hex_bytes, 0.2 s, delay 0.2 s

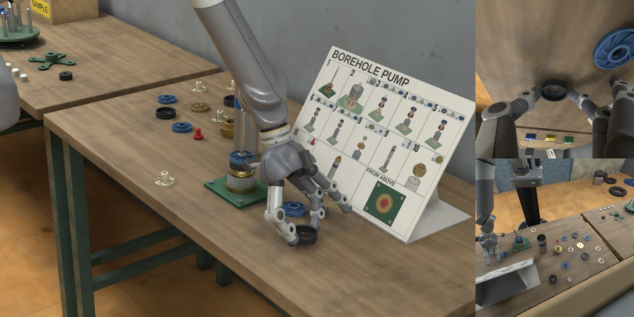R 142 778 1298, 31 91 -27, 66 0 75, 48, tips 0 -38 175, 30 106 171, 0 33 178, -30 106 171. Base. Camera 806, 1 44 90, 100 -2 0

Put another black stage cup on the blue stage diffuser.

83781A61F8007EA7FEC928008008008008008008008008008007D6817800800800
